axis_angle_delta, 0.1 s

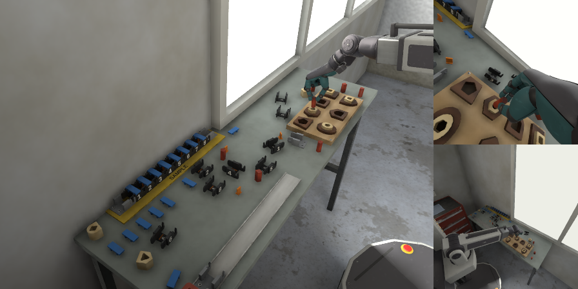R 640 47 87, -11 2 -99, 92 37 -9, 9, tips 15 36 121, 24 60 122, 7 59 123, -8 29 64, -17 31 56. Base. Camera -68 1010 761, 63 -46 -62, -59 -81 0

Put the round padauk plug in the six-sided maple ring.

position: 0.1 -0.1 -0.8; rotation: -0.30 0.51 0.81 1.9; gripper: 0.0; thumb: 0.1 1.2 -0.4; index: -0.1 -0.5 -0.1; middle: -0.1 -0.8 -0.4; ring: 0.0 0.0 -0.1; little: 0.0 0.0 0.1
base: 0.0 0.0 0.0
